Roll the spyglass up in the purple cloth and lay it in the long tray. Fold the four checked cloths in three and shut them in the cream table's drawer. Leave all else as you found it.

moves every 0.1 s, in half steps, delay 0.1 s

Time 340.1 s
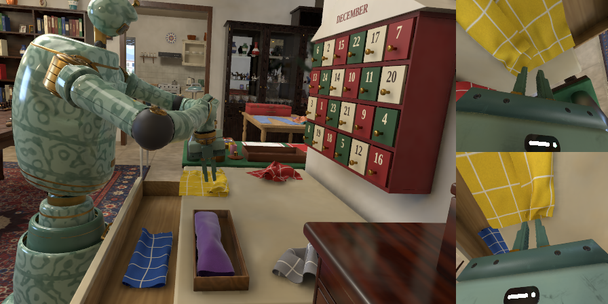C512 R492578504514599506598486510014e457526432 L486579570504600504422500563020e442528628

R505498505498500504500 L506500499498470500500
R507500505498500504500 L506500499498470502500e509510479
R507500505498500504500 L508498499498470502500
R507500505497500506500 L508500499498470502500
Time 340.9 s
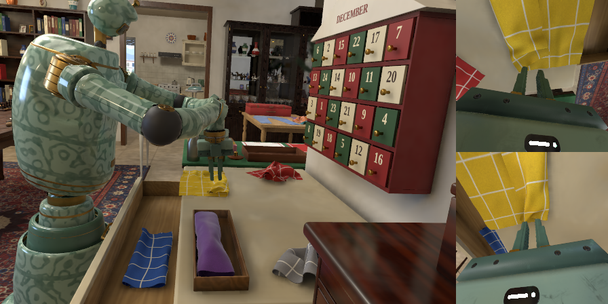C512 R496578506506600502599493511014e460524438 L491579570501600502403500524020e444527626

R509498505500500504500 L510500497498470500500
R509498507498500504500 L509500495498472500500
R509498507497500506500 L509498495496472502500
R507500505 L509498495496474502500
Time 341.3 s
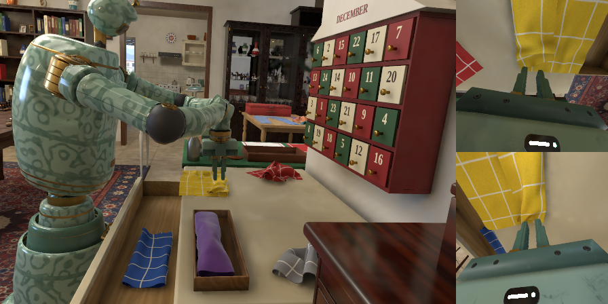C512 R498577507502600501599497512014e462523442 L493579569500600501400500502020e445526625

R505500505500500502500 L506498497498480500500
R502500502498500502500 L502500496500486498500
L500500498
hold
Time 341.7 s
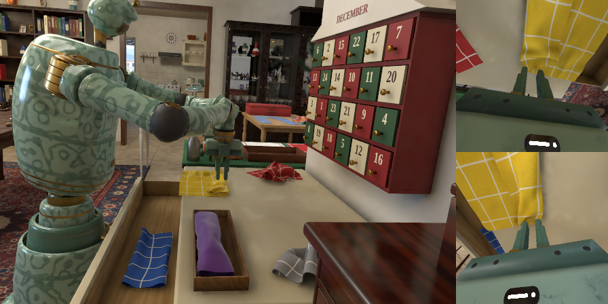C512 R500578508500600500599500512014e463523443 L495579568500600500401500489020e446525624

L496498500500500500500
hold
R498500500500500500524 L498500500500500500518
R500506500 L500506500
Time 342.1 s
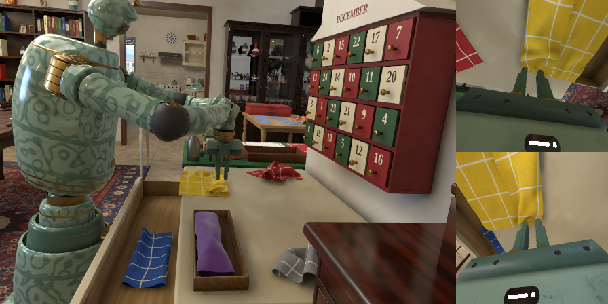C512 R500578508500600500599500511014e463523443 L495578568500600500401500489020e446525624

R502514500 L502514500
R506526499 L506526503
R508534499 L507536505
R508534499 L507538505
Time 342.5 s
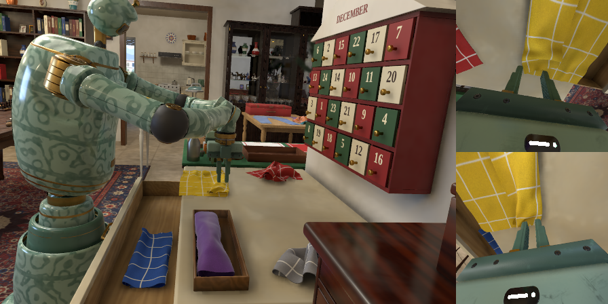C512 R501582508499600500599501512032e462526445 L497582569500600500401500489038e445528623

R506530499 L506532503
R502526500 L502526502
R498520500 L498520500
R496516500 L496514500
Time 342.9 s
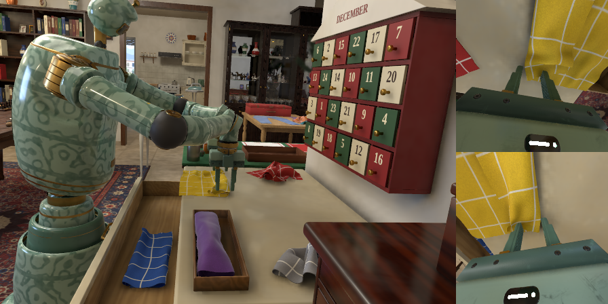C512 R503588508500600500599501512038e461529446 L498589570500600500401500489038e445532622

R496512500 L496510500
L496506500
L496504500
hold
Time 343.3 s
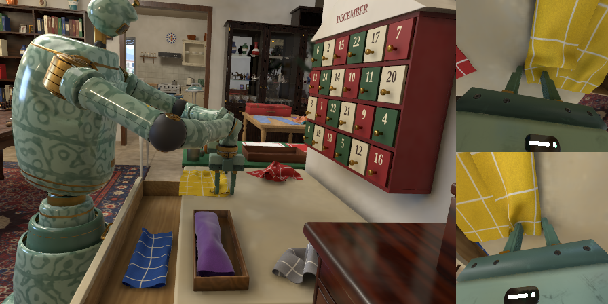C512 R503590508500600500599500511038e461530446 L498591570500600500401500489038e444532621

R498502500
hold
R496500500500500498497
R496500500500500498509
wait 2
